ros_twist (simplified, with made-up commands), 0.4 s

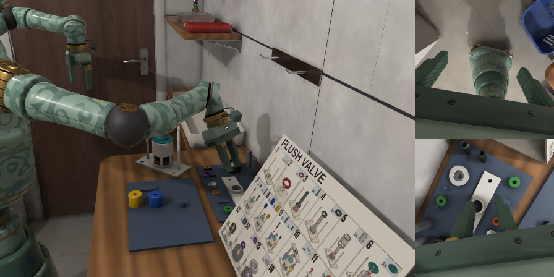R 487 -595 115, 4 -46 -89, -99 -10 1, 32. L 456 162 201, 0 0 -100, 0 -100 0, 110. Base. Camera -232 -1150 594, 68 61 -40, 68 -73 3

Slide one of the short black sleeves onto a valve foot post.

right_twist: {linear: {x: 0.006, y: -0.195, z: -0.080}, angular: {x: -0.33, y: -0.04, z: 0.00}}
right_gripper: {position: 0.032}
left_twist: {linear: {x: 0.000, y: 0.000, z: 0.000}, angular: {x: 0.00, y: 0.00, z: 0.00}}
left_gripper: {position: 0.110}
cmd_vel: {linear: {x: 0.000, y: 0.000}, angular: {z: 0.000}}
